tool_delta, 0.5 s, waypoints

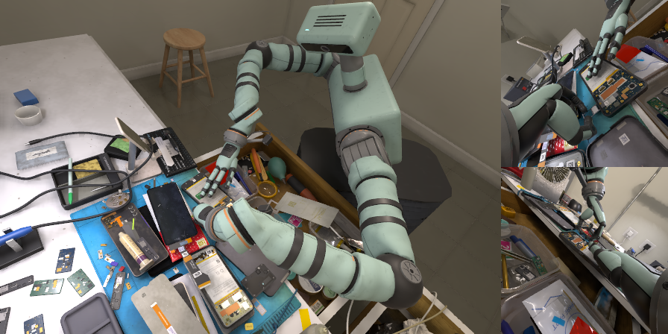R 17 600 464, 5 95 -31, -55 -23 -80, 25, tips 46 87 62, 22 121 81, 4 129 86. L -17 577 319, 3 100 8, 77 2 -64, 4, tips 15 -27 90, 15 -49 92, 5 -37 55. Camera 1342, 10 74 67, 99 -14 0

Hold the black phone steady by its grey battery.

R500498504503500501485t500500500i500500500m498489511 L508499501500500504496t500496498i501504498m500500500
